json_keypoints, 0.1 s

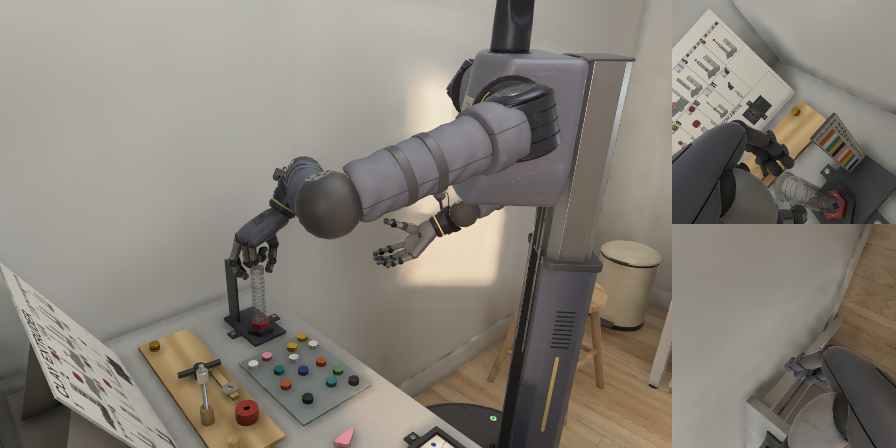R 272 -201 95, 94 32 11, 20 -25 -95, 96, tips 15 -12 123, 21 106 124, 4 106 125, -13 107 122, -28 104 102. L 532 117 156, 0 0 -100, -86 -50 0, 37, tips 15 -21 124, 24 -73 125, 6 -74 125, -10 -40 66, -21 -39 60. Base. Camera 279 1027 638, 9 -92 -38, -100 -10 0
{"right": {"points": [159.3, -239.3, 81.7, 260.8, -187.0, 150.5, 283.8, -215.6, 40.5], "thumb": [15.0, -12.0, 123.1], "index": [21.1, 105.7, 124.2], "middle": [4.0, 106.3, 125.3], "ring": [-12.5, 106.7, 121.6], "little": [-28.1, 104.4, 102.2]}, "left": {"points": [531.4, 116.5, 275.7, 506.9, 102.1, 155.6, 556.5, 131.0, 155.8], "thumb": [15.5, -20.9, 124.5], "index": [23.8, -73.0, 125.2], "middle": [5.8, -73.6, 125.0], "ring": [-9.7, -40.0, 66.2], "little": [-21.1, -38.8, 59.7]}, "base": [0.0, 0.0, 0.000]}

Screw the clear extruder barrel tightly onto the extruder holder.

{"right": {"points": [159.1, -239.3, 81.7, 260.6, -187.0, 150.5, 283.7, -215.7, 40.5], "thumb": [14.9, -12.0, 123.1]}, "left": {"points": [531.3, 116.5, 275.6, 510.6, 104.3, 155.6, 552.6, 128.9, 155.7], "thumb": [15.4, -25.6, 124.5], "index": [23.7, -69.1, 125.2], "middle": [5.8, -69.6, 125.0], "ring": [-9.7, -40.1, 65.9], "little": [-20.8, -38.7, 59.8]}, "base": [-0.3, 0.0, 0.000]}
